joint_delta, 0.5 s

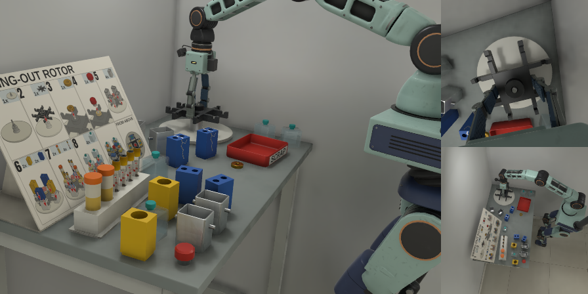R joints -3 66 -8 51 8 64 -17, 701 0 83, 0 0 -100, 23 -97 0, 81. Torso joints 398. Base. Camera -206 1130 468, 55 -77 -33, -79 -60 9

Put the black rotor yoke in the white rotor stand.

R500511501499500490500490
